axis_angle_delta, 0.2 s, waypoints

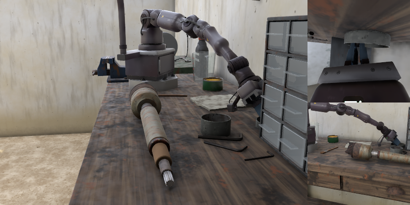R 565 -422 915, 58 -42 -69, 39 90 -22, 9. Camera 626 -1290 1169, -42 87 -25, 90 43 -2

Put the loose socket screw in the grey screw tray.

position: 0.0 0.0 0.0; rotation: 0.70 0.61 0.38 0.1; gripper: 0.0
